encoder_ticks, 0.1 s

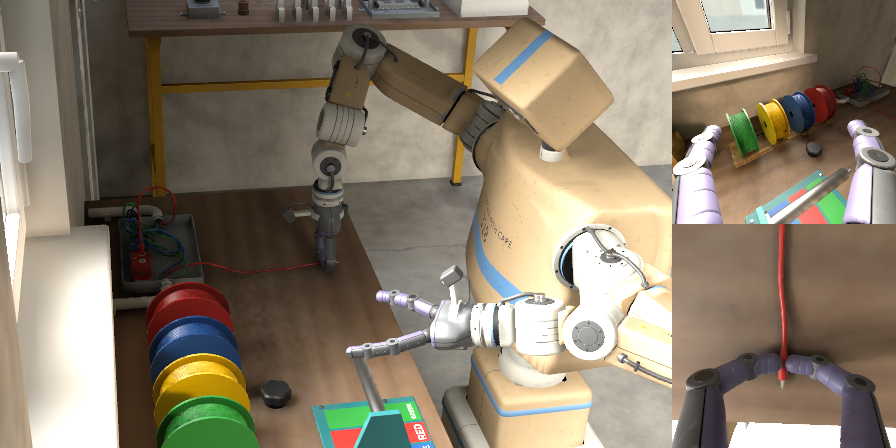R joints 122 33 -121 119 -66 14 -98, 357 -247 -1, 1 0 -100, 1 -100 0, 3, tips 0 -10 129, 0 9 130. L joints 82 105 -61 144 -23 -6 -163, 409 310 248, 85 -48 -22, -49 -87 -1, 126, tips 0 75 146, 0 -74 147. Torso joints 398. Base. Camera 743 1488 1090, -20 -85 -49, -98 21 4
3440,2423,673,3400,1294,2208,928,3,0,-10,129,0,9,130,2977,3240,1354,3690,1784,1982,196,126,0,75,146,0,-74,147,398,0,0,2048

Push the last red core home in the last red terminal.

3484,2439,697,3455,1278,2161,1013,0,0,4,119,0,-14,113,2977,3240,1354,3690,1785,1982,196,126,0,75,146,0,-74,147,398,0,0,2048
